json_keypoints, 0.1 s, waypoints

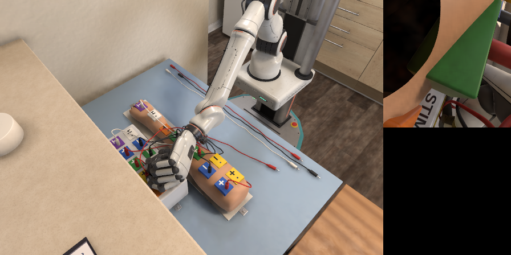R 887 154 130, 84 -48 -26, 50 87 2, 0, tips 23 54 155, 26 79 157, 9 64 90, -14 61 80, -31 59 72. Base. Camera 1013 553 860, -39 -48 -79, -74 67 -3
{"arm": {"points": [785.8, 211.3, 161.2, 881.5, 145.0, 130.3, 891.5, 162.3, 130.7], "thumb": [23.2, 54.0, 154.6], "index": [25.9, 78.5, 157.2], "middle": [9.5, 64.2, 89.8], "ring": [-14.0, 60.9, 79.8], "little": [-31.2, 59.2, 72.5]}, "base": [0.0, 0.0, 0.000]}

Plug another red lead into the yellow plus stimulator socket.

{"arm": {"points": [756.4, 237.9, 212.4, 849.1, 167.2, 180.3, 864.3, 193.5, 180.7], "thumb": [24.4, 43.1, 154.9], "index": [24.8, 88.2, 156.8], "middle": [8.8, 62.3, 100.5], "ring": [-13.9, 57.0, 93.0], "little": [-29.9, 56.2, 80.1]}, "base": [0.0, 0.1, 0.000]}
